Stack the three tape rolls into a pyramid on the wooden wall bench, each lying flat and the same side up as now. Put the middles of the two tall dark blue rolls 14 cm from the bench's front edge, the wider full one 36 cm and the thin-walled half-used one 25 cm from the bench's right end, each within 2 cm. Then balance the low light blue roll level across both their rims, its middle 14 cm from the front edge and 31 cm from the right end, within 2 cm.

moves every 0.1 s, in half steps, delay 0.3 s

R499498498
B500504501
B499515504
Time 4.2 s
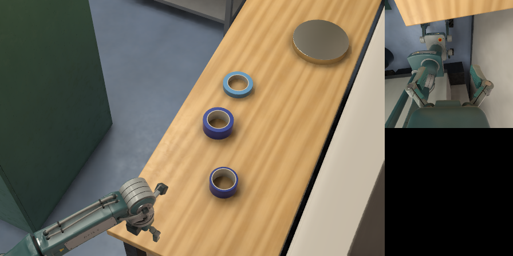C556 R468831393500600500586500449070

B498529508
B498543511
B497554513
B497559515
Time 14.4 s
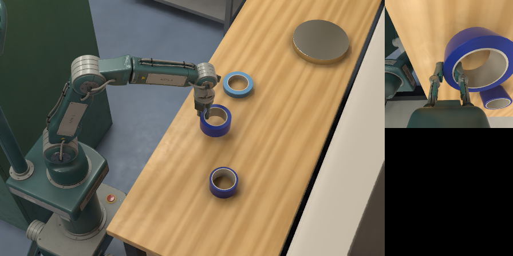C556 R509876522500600500591500458017

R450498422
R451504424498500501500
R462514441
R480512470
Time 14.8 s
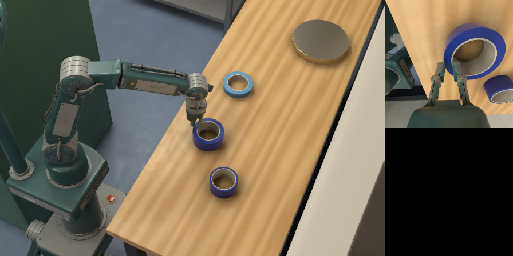C556 R500876508501600501591500458000

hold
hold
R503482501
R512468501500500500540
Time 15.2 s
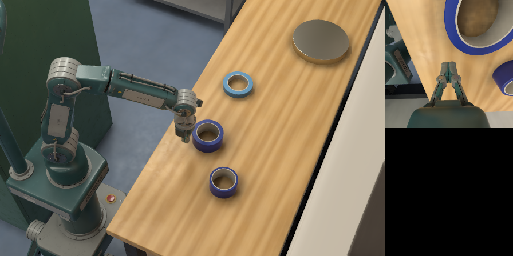C556 R494879498501600500591500458000

R532468506
R552480509
R563488512
R565492511
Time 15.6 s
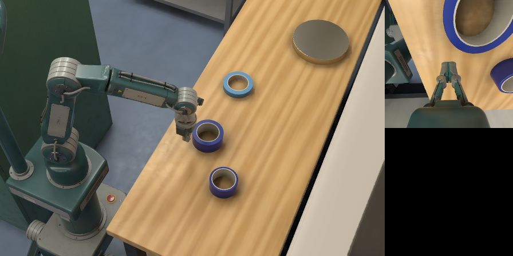C556 R495875498501600500591500458000

R566494510
R565496511
R563502512
R555514510500500500500
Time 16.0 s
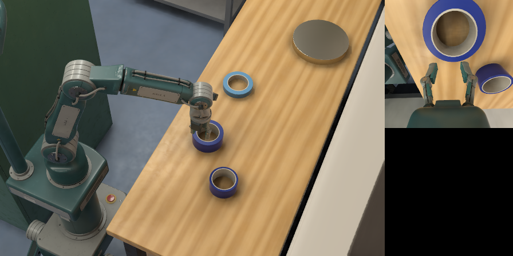C556 R508873500500600500591500458040

R534534505
R513552502
R501550502
R498538501
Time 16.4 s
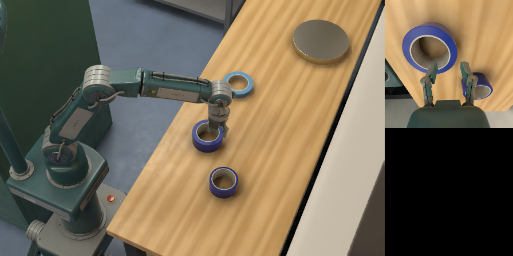C556 R523875503500600500591500458040

R497518499
hold
hold
R497496499500500500460
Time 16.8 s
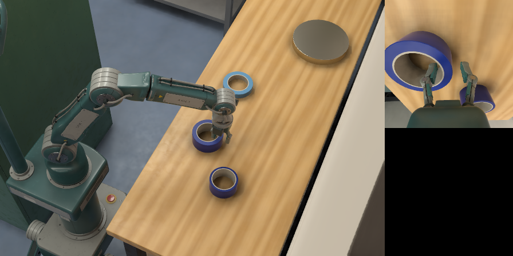C556 R524885503500600500591500458040

hold
hold
hold
R497498499
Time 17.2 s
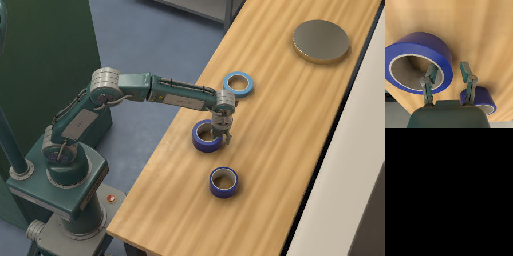C556 R524885503500600500591500458037

hold
R497496499
R496480497
R495462494
R487452484
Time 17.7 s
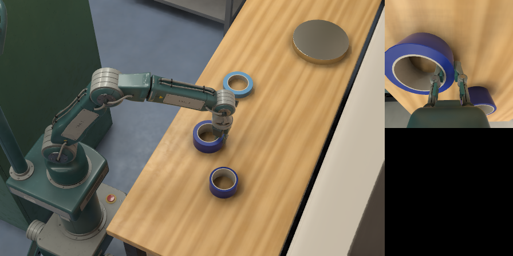C556 R524885503500600500591500458015

R480456474
R484470482
R494486492
hold
